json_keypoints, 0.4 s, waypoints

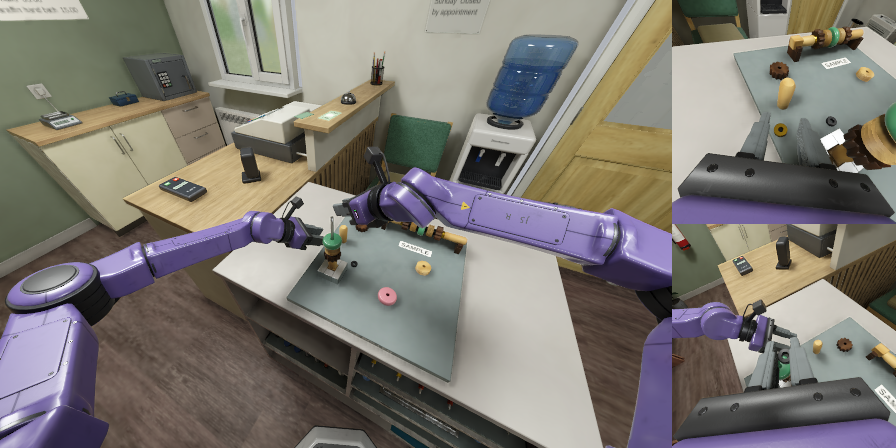R 550 14 269, 58 57 -58, 70 -72 0, 19. L 630 82 84, 45 -69 -58, -84 -55 0, 39. Base. Camera 134 5 603, 73 5 -68, 6 -100 0
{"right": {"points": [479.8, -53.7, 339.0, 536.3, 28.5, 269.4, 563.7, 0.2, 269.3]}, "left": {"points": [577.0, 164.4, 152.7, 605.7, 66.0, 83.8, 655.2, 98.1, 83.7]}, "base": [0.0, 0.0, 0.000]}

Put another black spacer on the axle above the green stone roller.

{"right": {"points": [474.9, -30.1, 334.8, 536.7, 46.7, 265.7, 550.9, 32.7, 265.6]}, "left": {"points": [587.2, 156.4, 134.8, 611.9, 56.8, 65.9, 662.6, 87.0, 65.8]}}
